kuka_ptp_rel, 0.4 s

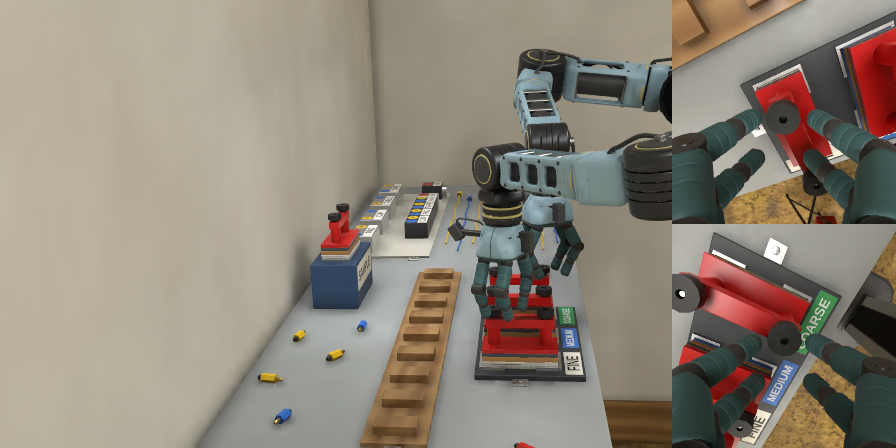R joints 100 10 -106 108 -85 74 71, 343 39 107, 1 -1 -100, -91 -42 0, 33, tips 18 -25 131, 19 24 131, -19 24 131, -19 -24 131. L joints 83 65 -89 119 -96 86 -61, 415 246 107, 0 0 -100, -42 -91 0, 34, tips 19 25 131, 19 -25 132, -19 -24 131, -19 24 131. Torso joints 741. Base. Camera 387 1659 596, 19 -95 -24, -98 -18 -6

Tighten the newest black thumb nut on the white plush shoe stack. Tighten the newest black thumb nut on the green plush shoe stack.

R: PTP_REL {A1 -1.04, A2 3.25, A3 0.66, A4 4.07, A5 -1.56, A6 0.83, A7 -46.24}
R: GRIP(32.8)
L: PTP_REL {A1 -0.31, A2 -2.83, A3 0.31, A4 -0.83, A5 0.02, A6 0.34, A7 49.42}
L: GRIP(34.0)
SET_torso({t1 0.9})
